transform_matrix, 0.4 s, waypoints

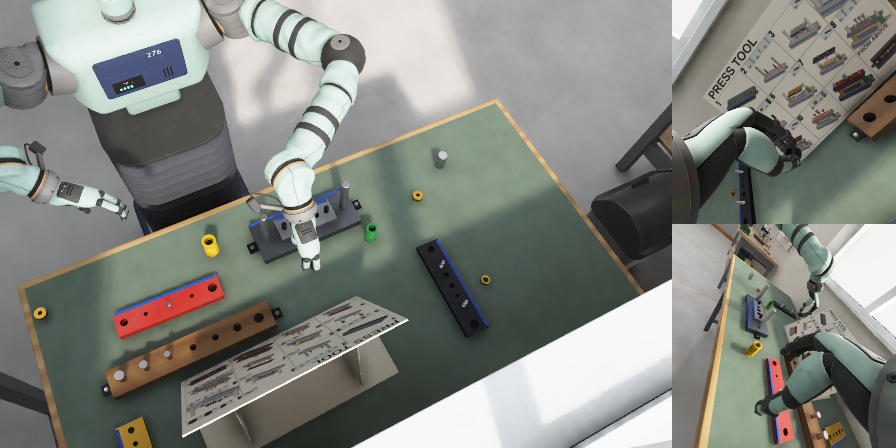R 379 -185 201, 4 16 -99, 58 80 16, 69, tips 12 -2 104, 20 80 106, 6 81 105. L 633 143 170, 0 0 -100, -100 0 0, 12, tips 12 -25 104, 20 -49 106, 5 -51 105. Base. Camera 1042 -39 1229, -38 23 -89, 44 90 4
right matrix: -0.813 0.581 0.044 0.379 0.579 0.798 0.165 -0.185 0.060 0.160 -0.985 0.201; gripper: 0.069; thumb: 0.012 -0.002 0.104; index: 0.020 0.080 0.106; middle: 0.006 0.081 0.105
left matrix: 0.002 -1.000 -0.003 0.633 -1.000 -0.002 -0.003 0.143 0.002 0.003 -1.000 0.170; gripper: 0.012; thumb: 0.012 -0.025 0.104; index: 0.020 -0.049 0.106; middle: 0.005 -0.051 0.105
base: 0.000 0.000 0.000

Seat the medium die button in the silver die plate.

right matrix: -0.813 0.581 0.043 0.381 0.580 0.799 0.161 -0.180 0.059 0.156 -0.986 0.201; gripper: 0.070; index: 0.020 0.081 0.106
left matrix: 0.002 -1.000 -0.006 0.635 -1.000 -0.002 -0.007 0.147 0.007 0.006 -1.000 0.168; gripper: 0.000; thumb: 0.015 -0.039 0.100; index: 0.018 -0.041 0.103; middle: 0.005 -0.043 0.102
